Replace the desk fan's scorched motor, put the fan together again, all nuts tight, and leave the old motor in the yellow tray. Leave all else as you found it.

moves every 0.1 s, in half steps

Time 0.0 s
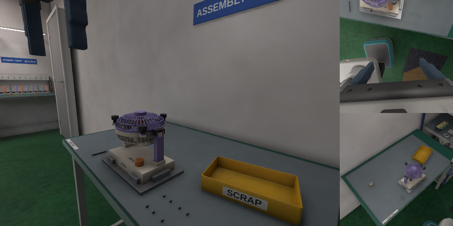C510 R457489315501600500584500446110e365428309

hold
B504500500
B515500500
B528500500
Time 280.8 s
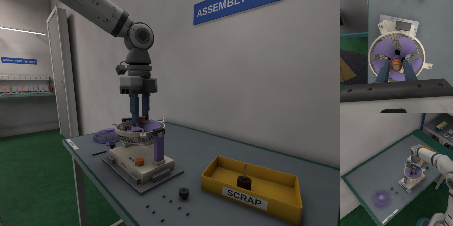C510 R478529374500600500564500577027e402434338

R500500500500624500500
R500500500500624500500
R500500500498624499500
R500500500498624499500
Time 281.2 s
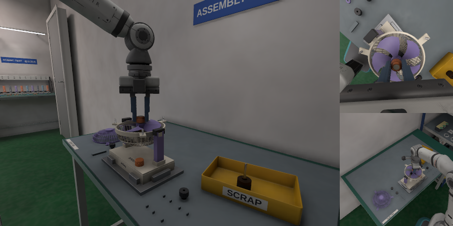C510 R478529374500600500600500498024e402434338

R500500500498624499500
R498500499501624498500
R498500499499624497500
R498500499498626499500
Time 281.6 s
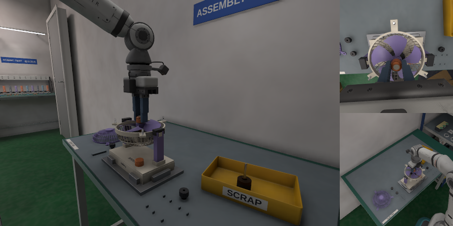C510 R478529374500600500561501421024e402434338

R498500499498626499500
R498500499498624499500
R498500499498624499500
R497500501498624499500
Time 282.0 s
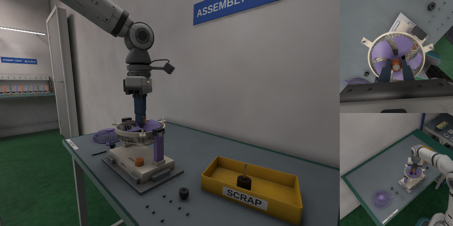C510 R478529374500600501476501403024e402434338

R497500501498624499500
R499500502498624499500
R499500502497624501500
R499500502499624502500
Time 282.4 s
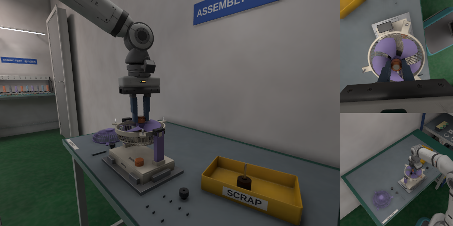C510 R478529374500600500409501459024e402434338

R499500502500624500500
R497500501500624500500
R499500502500624500500
R499500502500624500500
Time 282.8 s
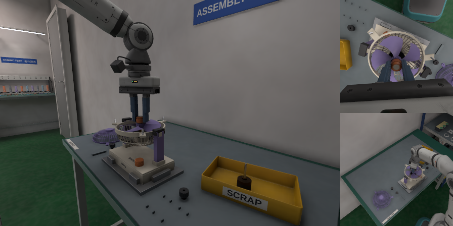C510 R478529374501600500411501545024e401434338

R499500502500608500510
R499500502500526500508
R501500503499436502500
R502500501499388502500
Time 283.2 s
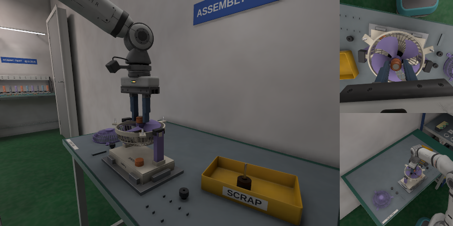C510 R478529374500600500411500545032e402434338

R501500498502378501500
R498500499502378501500
R498498499500378500500
R500500500500376500500
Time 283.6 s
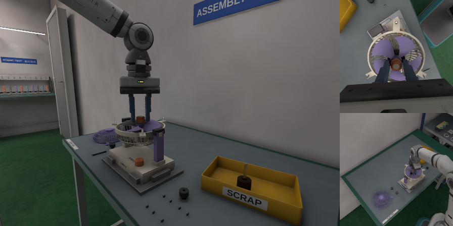C510 R478529374500600500408500460032e402434338

R500500500500376500500
R500500500499378502500
R500500500499378502500
R500500500502378501500
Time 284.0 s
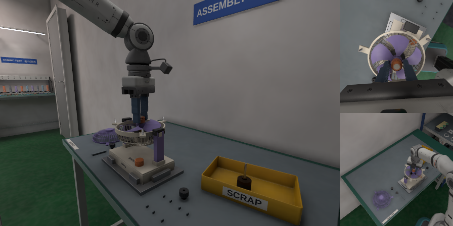C510 R478530374500600500474500404032e402434338

R500500500502378501500
R500498500500378500500
R500500500500378500500
R500500500500378500500
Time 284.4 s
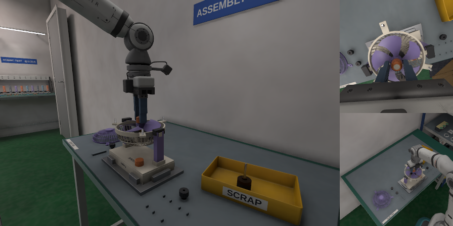C510 R478529374500600500558500418032e402434338

R500500500499376502500
R500500500499376502500
R500500500500378500500
R501498498502378501500
